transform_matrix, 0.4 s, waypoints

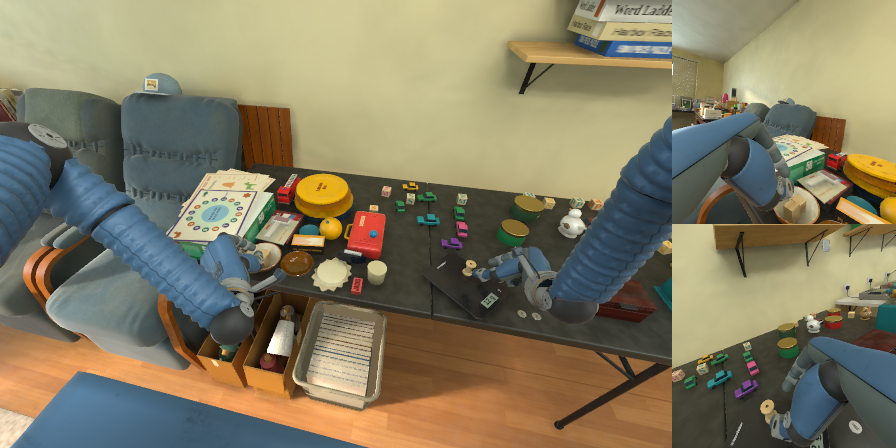R 762 -310 89, 46 48 -75, 72 -69 0, 30, tips 27 36 198, 27 114 199, 11 70 120, -18 64 106. L 623 387 147, 76 1 -65, -35 -84 -42, 0, tips 27 -57 197, 30 -87 198, 11 -70 118, -19 -65 105. Camera 104 20 765, 74 16 -66, 21 -98 0
right matrix: 0.518 0.719 0.463 0.762 0.539 -0.695 0.476 -0.310 0.664 0.003 -0.748 0.089; gripper: 0.030; thumb: 0.027 0.036 0.198; index: 0.027 0.114 0.199; middle: 0.011 0.070 0.120; ring: -0.018 0.064 0.106
left matrix: 0.551 -0.355 0.756 0.623 -0.550 -0.835 0.009 0.387 0.628 -0.421 -0.655 0.147; gripper: 0.000; thumb: 0.027 -0.057 0.197; index: 0.030 -0.087 0.198; middle: 0.011 -0.070 0.118; ring: -0.019 -0.065 0.105

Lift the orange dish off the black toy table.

right matrix: 0.517 0.720 0.463 0.762 0.539 -0.694 0.478 -0.310 0.665 0.002 -0.747 0.089; index: 0.027 0.114 0.200; ring: -0.018 0.064 0.107
left matrix: 0.696 -0.322 0.642 0.640 -0.549 -0.814 0.187 0.348 0.462 -0.483 -0.744 0.102; thumb: 0.026 -0.056 0.198; index: 0.029 -0.093 0.200; ring: -0.019 -0.065 0.107
